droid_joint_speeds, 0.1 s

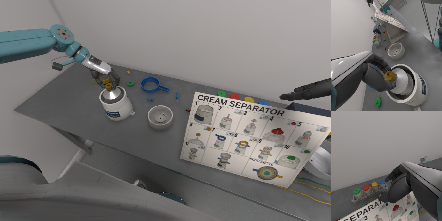R joints 54 46 -33 139 34 -108 110, 476 -213 334, 43 44 -79, 71 -71 0, 26, tips 15 19 124, 15 75 126, 7 44 74. L joints 101 72 -111 79 132 -64 -78, 462 417 179, -1 0 -100, -33 94 1, 36, tips 15 -22 124, 24 -72 125, 7 -72 126. Torso joints 343. Base. Head 20 53. Camera 126 25 590, 57 20 -80, 34 -94 0

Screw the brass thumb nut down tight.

[-0.01, 0.01, 0.00, -0.01, 0.00, 0.02, -0.01, 0.74, 0.000, 0.000, 0.000, 0.000, 0.000, 0.000, 0.000, 0.000, 0.000, 0.17, 0.46, -0.12, 0.89, -1.19, 0.99, 2.32, 0.63, 0.000, 0.000, 0.000, 0.000, 0.000, 0.000, 0.000, 0.000, 0.000, 0.000, 0.000, 0.000, 0.00, 0.00, 0.00]
